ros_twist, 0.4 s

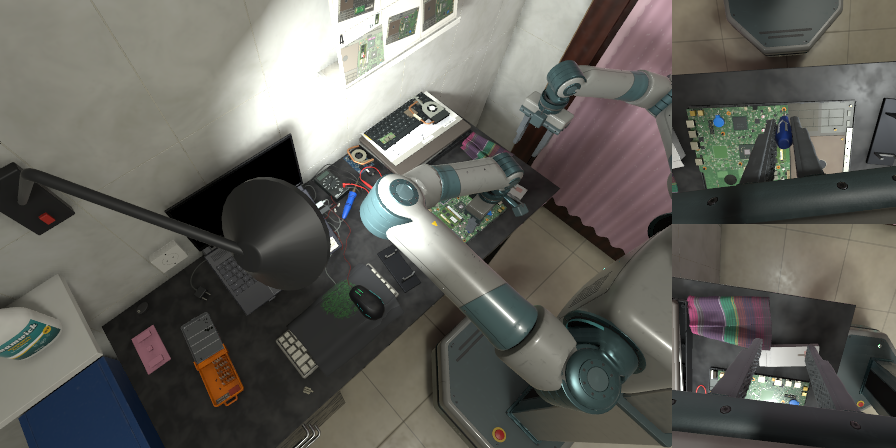R 497 -347 147, 0 0 -100, -100 1 0, 60. L 430 -30 115, 0 1 -100, -8 100 1, 19. Base. Camera 252 577 1131, 39 -27 -88, -65 -76 -5

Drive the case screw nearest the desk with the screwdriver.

right_twist: {linear: {x: 0.000, y: 0.000, z: 0.000}, angular: {x: 0.00, y: 0.00, z: 0.00}}
right_gripper: {position: 0.060}
left_twist: {linear: {x: 0.003, y: -0.004, z: 0.000}, angular: {x: 0.01, y: -0.02, z: 2.13}}
left_gripper: {position: 0.000}
cmd_vel: {linear: {x: 0.000, y: 0.000}, angular: {z: 0.000}}
